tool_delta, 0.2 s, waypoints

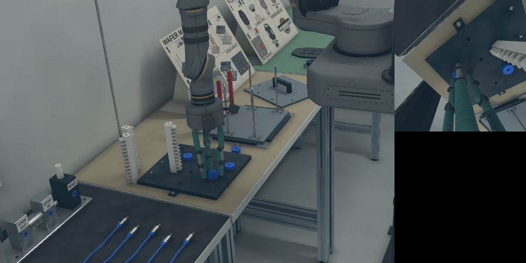R -46 821 1395, 1 100 -9, -93 5 37, 37. Base. Camera 841, -5 45 89, 99 10 0

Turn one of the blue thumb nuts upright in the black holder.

R501499500499499499497
